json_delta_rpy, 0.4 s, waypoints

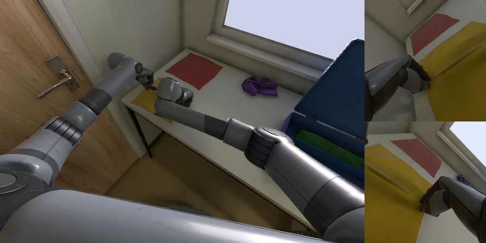R 597 100 818, -1 2 -100, 90 -44 -1, 2, tips 16 33 125, 24 51 125, 6 51 125, -13 48 121. L 691 294 817, -2 2 -100, -91 42 3, 0, tips 17 -38 124, 24 -54 125, 6 -50 125, -13 -47 121. Base. Head 10 56. Camera 118 11 1396, 55 10 -83, 17 -99 0

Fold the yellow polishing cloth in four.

{"right": {"position": {"x": 0.5, "y": 0.0, "z": -4.6}, "rotation": {"roll": -0.2, "pitch": 0.3, "yaw": -0.1}, "grip": 0.00, "thumb": {"thumb_x": 4.0, "thumb_y": 34.2, "thumb_z": -13.0}, "index": {"index_x": -1.0, "index_y": -16.1, "index_z": -7.0}, "middle": {"middle_x": 0.0, "middle_y": -5.9, "middle_z": -4.1}, "ring": {"ring_x": 0.4, "ring_y": 0.8, "ring_z": 0.0}}, "left": {"position": {"x": -0.6, "y": 1.4, "z": -5.6}, "rotation": {"roll": 0.2, "pitch": 0.5, "yaw": 0.0}, "thumb": {"thumb_x": 1.5, "thumb_y": -17.4, "thumb_z": -6.2}, "index": {"index_x": -1.3, "index_y": 11.5, "index_z": -4.1}, "middle": {"middle_x": 0.0, "middle_y": 5.9, "middle_z": -2.7}, "ring": {"ring_x": 0.5, "ring_y": 0.2, "ring_z": 0.0}}}
